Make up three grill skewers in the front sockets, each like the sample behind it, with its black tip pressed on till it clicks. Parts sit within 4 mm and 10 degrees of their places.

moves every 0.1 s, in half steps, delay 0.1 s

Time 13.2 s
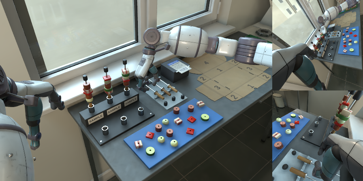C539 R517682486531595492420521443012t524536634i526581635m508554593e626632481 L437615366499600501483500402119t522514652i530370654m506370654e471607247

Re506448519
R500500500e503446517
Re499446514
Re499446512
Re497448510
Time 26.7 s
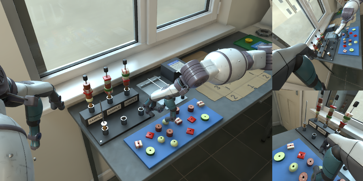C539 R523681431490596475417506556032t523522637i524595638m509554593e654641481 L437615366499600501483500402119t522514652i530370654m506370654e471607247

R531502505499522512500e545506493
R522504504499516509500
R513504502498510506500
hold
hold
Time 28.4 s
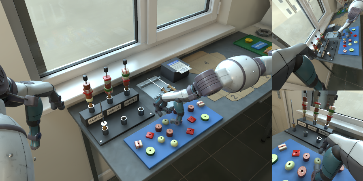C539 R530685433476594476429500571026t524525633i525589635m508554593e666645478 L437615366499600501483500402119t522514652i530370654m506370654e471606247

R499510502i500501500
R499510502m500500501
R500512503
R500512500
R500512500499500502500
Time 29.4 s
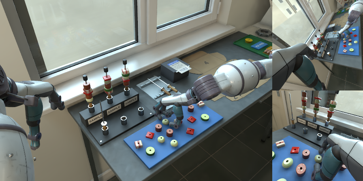C539 R530692434476594476429500571024t524528633i525589635m508554593e667648476 L437615366499600501483500402119t522514652i530370654m506370654e471606247

R500500500
hold
hold
hold
hold
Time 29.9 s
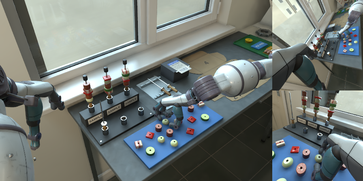C539 R530692434476594476429500571024t524528633i525589635m508554593e667647476 L437615366499600500483500402119t522514652i530370654m506370654e471607248

hold
R497498500t500501500i500499500
Rt500505500i501495500
hold
Ri501495500
Ri500496500
Rt500501500i500496501
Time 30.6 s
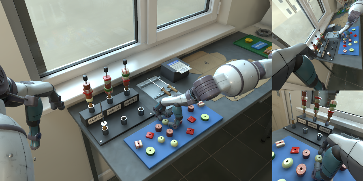C539 R529692434476594476429500571017t524532633i526584635m508554593e667647476 L437615366499600501483500402119t522514652i530370654m506370654e471607248

R499496502t500502500i500496501
R499490502t500503500i501495500
R500472500500498500500t500504500i501494500
R498456499500496500500t500500499i500498499m500500499
R478448499501492498500t500502498i500497498m500500497
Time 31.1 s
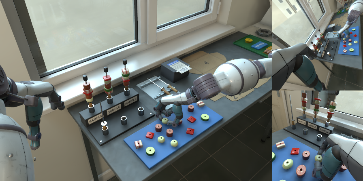C539 R529689434476594475429500570012t524534634i526579636m508554593e667646477 L437615366499600500483500402119t522514652i530370654m506370654e471607248

R455450497501486498500t501505498i501495497m500499496
R430448494500482500500m500500496
R417444492500482500500t500506499i501494498m500500496
R411442490500480500500t500506498m500500496
R411442493500480500500m500500496e409472506
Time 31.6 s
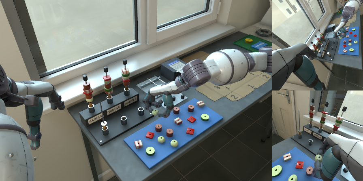C539 R516674433479594473421500561011t524535633i526578635m508554588e652643480 L437615366499600500483500402119t522514652i530370654m506370654e471607248

R411442493499480502500e412468503
R411442493499480502500m500500496e412470498
R413444491500480500500e410472494
R410444492500482500500m500500496e410470492
R410446492499482502500e412468488
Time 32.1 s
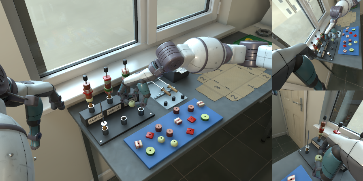C539 R489657430486594469409501542010t524535633i526578636m508554582e621633480 L437615366499600500483500402119t522514652i530370654m506370654e471607247

R411448493500482503500m500501498
R420454494502482501500
R432462495502486501500
R452474498499490502500
R471484499499494502500
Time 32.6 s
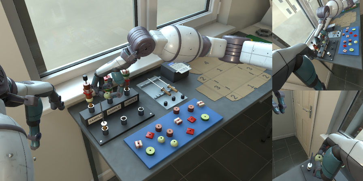C539 R469645428491594467404501529011t524535633i526578636m508555579e604626476 L437615366499600500483500402119t522514652i530370654m506370654e471607248

R488492499
hold
hold
hold
hold
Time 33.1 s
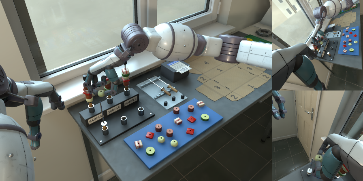C539 R465643428491594467403500526011t524535633i526578636m508555579e600625474 L437615366499600501483500402119t522514652i530370654m506370654e471607247

R498502499
R497502493
R497502490
R498500489
R497500488
R495502489
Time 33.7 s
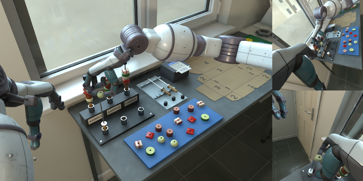C539 R465643426491594467403500526011t524535633i526578636m508555579e600625474 L437615366499600500483500402119t522514652i530370654m506370654e471607247

R495502489
R497502490
R498502489
R499504492
R499508494
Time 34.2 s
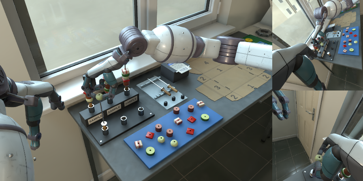C539 R464644423491594467403500526011t524535633i526578636m508555579e598626473 L437615366499600500483500402119t522514652i530370654m506370654e471607248

R500510497
R500512497
R500510500
R500510500
R500506500
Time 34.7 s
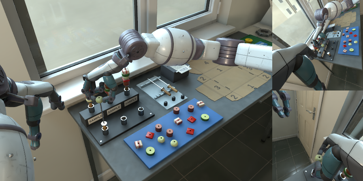C539 R464647422491594467403500526011t524535633i526578636m508555579e598627472 L437615366499600501483500402119t522514652i530370654m506370654e471607248

hold
hold
R500514500e504500501
R500532500
R502556501
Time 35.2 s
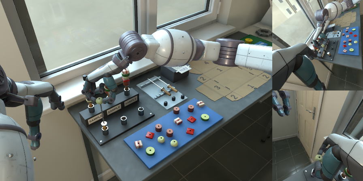C539 R464648422491594467403500526011t524535633i526578636m508555579e598628472 L437615366499600501483500402119t522514652i530370654m506370654e471607247

R502574501
R500582500t502505498m500501499
R500580500e513534492
R500570500
R500554500
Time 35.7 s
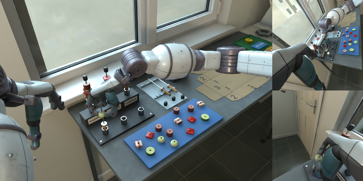C539 R464667423492594467403501526011t525535633i526578636m508556578e601637470 L437615366499600500483500402119t522514652i530370654m506370654e471606247

R500538497
R500526500
R500512500
hold
hold
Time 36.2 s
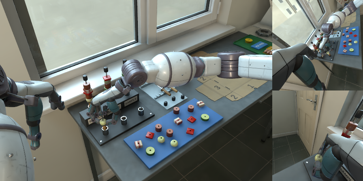C539 R464677422491594467403500526011t526535633i526578635m508556578e603641469 L437615366499600501483500402119t522514652i530370654m506370654e471606247

hold
Rt500502500i501497499
R499502502t499500500i500499500
Rt500499500i500501500
R500502500
Rt500499500i500501500
R502496501t500498500i500501500
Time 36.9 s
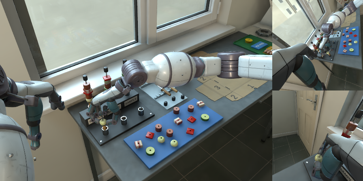C539 R464677422491594467403500526013t526534633i526580636m508556578e603641469 L437615366499600501483500402119t522514652i530370654m506370654e471606247

R502480501t500494500i499505500m500500501
R503464502t499490500i498510499m500499506
R517462510t498490503i498511499m500499507
R539472518t499494504i499508501m500500507e534484525
R564490527t499498502m500500507e564492531
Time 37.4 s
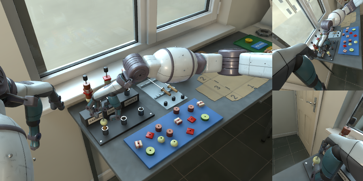C539 R466670424491594467403500526030t524523635i525591635m508555584e604639470 L437615366499600501483500402119t522514652i530370654m506370654e471606247

R585504532500502500500t500500499m500500507e585502532
R595514532t500501499m500499505e597506530
R597516530498502499500e599504527
R595516529498502499500e598502524
R595514529498502499500e599498520
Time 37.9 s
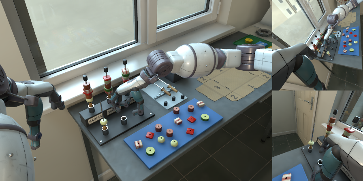C539 R490672432490594467404499528030t524523635i524593636m508554592e626639478 L437615366499600501483501402119t522514652i530370654m506370654e471606247

R595516529498502499500e602494517
R595514529
R598516529500502497500
R597514530
R595516529498502499500
